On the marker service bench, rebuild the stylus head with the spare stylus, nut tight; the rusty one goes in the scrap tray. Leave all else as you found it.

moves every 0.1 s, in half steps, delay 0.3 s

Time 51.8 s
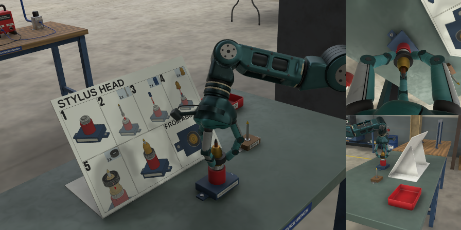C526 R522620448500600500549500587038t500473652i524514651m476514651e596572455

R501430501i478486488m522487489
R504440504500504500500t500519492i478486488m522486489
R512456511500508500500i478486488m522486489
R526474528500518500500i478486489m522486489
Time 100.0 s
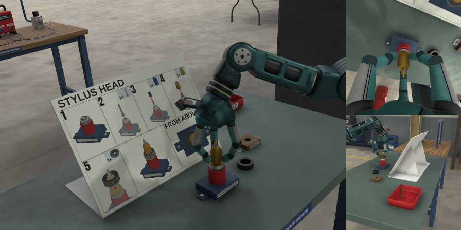C526 R522620448500600500587500549032t500475652i521512651m479512651e601579452

R500470500t500489500i510506500m490506500
R500448500
R501432501i505503500m495503500
R504436504t500498500
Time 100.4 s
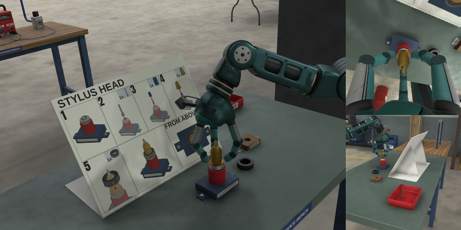C526 R522618448500600500587500549046t500468653i527516652m473516653e601578452

R512454511500496500500
R529474528500486500500
R548488548501478499500
R562498565501470499500
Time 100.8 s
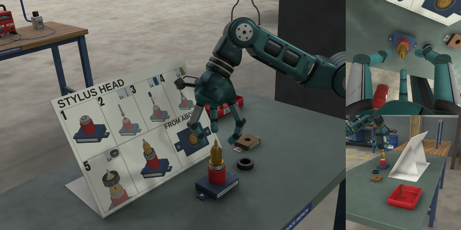C526 R523605448500600500587501549061t500461652i534519652m466519653e598575452

R568504571499468499500
R564524564499472499500
R551548551500476497500
R533574532500484497500
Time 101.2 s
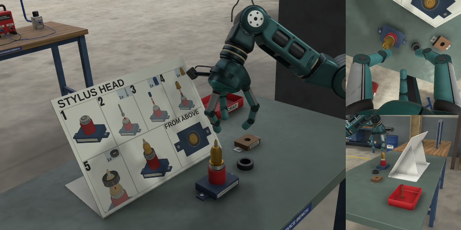C526 R535603461499600500575501566061t500461652i534519652m466519653e604580460

R519592518500490500500
R509598508
R503590503
R501568501
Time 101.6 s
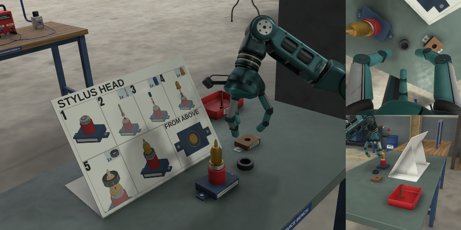C526 R543614468500600500566500575061t500461652i534519652m466519653e610585464

R500542500500500500500
R499518501
R500506500
hold
